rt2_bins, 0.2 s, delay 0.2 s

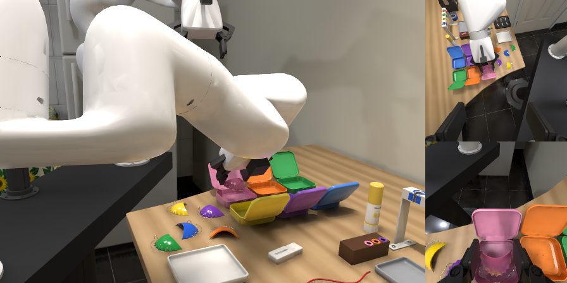R 462 11 67, -38 52 -76, 81 58 0, 53. L 358 135 331, 20 -49 -85, -92 -38 1, 89. Camera 562 -723 338, -20 95 -26, 98 21 1

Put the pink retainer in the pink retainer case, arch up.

0 128 128 120 128 128 128 110 128 128 128 128 128 128 0
